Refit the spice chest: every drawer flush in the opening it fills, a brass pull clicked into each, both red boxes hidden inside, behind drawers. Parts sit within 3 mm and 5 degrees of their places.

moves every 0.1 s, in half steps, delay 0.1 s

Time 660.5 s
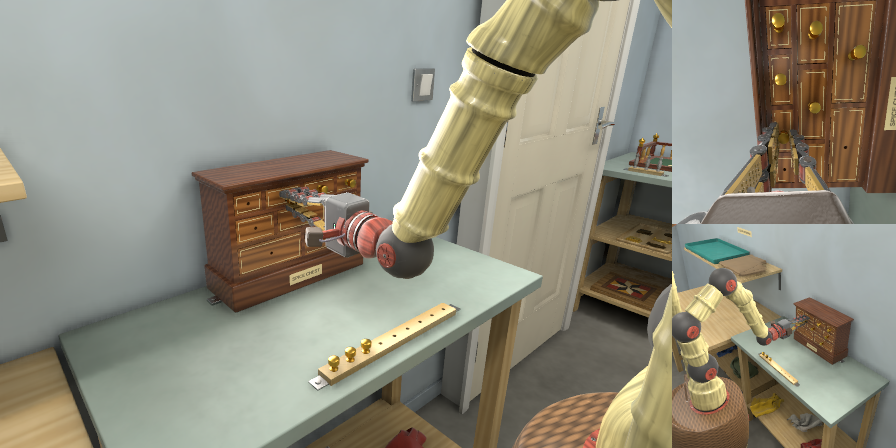C520 R481560448436497577498600502015e565470361

hold
hold
hold
R503496500500502503500
R498496504
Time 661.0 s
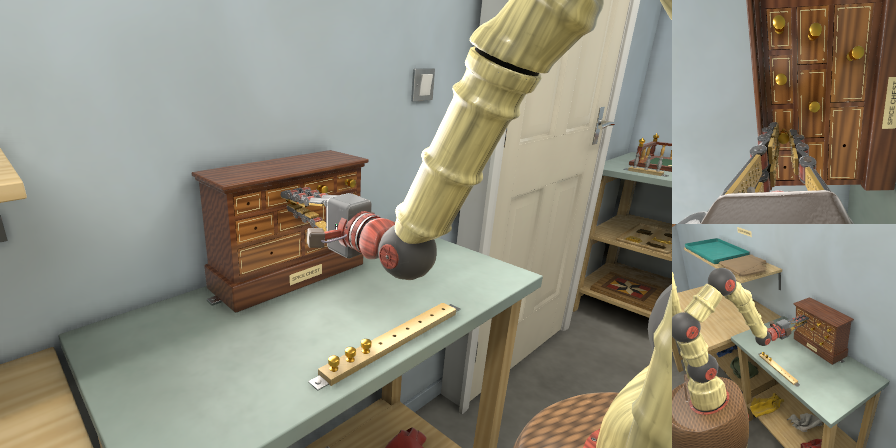C520 R482560448436497577498600502015e565470360

R495498506498502501500
R494496509
R496494508
R496494508
R496496508
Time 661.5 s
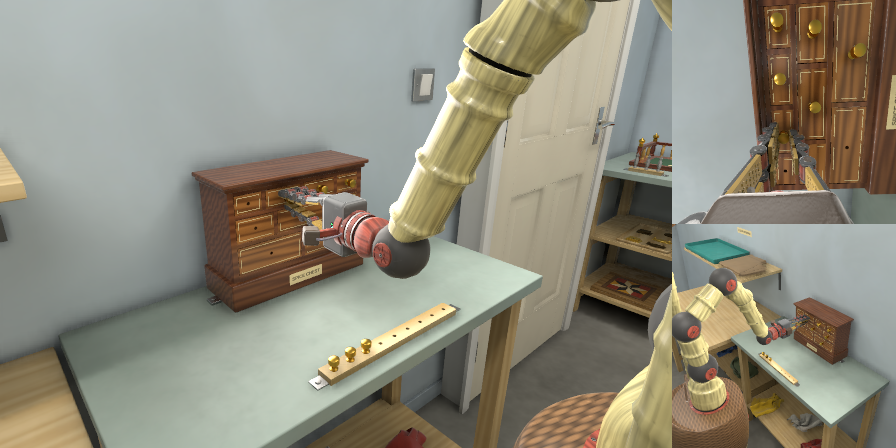C520 R480560449437498577497600501015e564471361

R494496509
R494496509
R496496505
hold
hold
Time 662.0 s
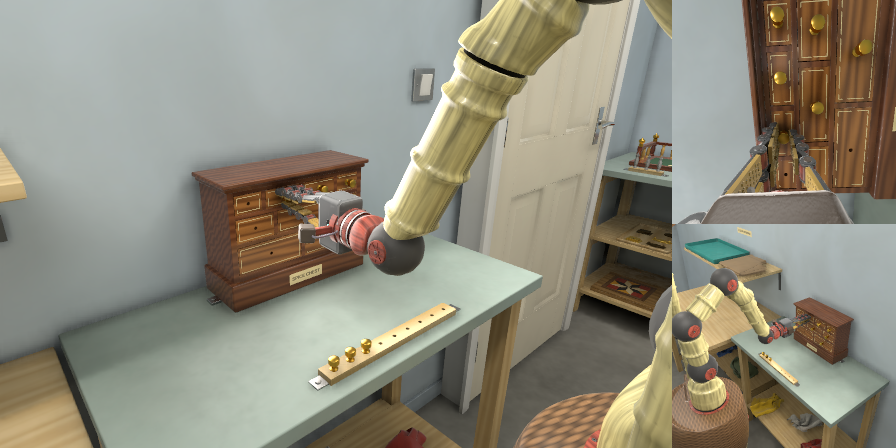C520 R479560451437497578497600501015e563471362

R500496503500500500515
hold
R501496502
hold
hold
hold
